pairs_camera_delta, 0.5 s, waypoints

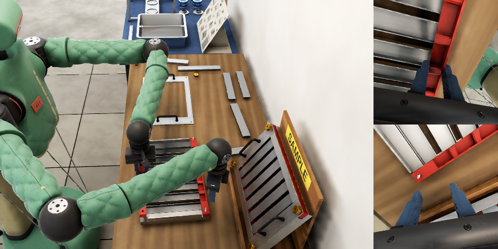R 95 241 1322, -2 75 66, 24 -64 73, 48. L -174 185 1448, -2 75 66, -99 5 -10, 23. Base. Camera 1154, 2 -75 -66

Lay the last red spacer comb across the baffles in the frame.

R: position x=+1 y=+0 z=+0 | L: position x=+0 y=+9 z=+8 rotation rx=+0.1 ry=+0.0 rz=-0.1 grip=-8 | base forward=+0 left=+0 turn_left=+0.0
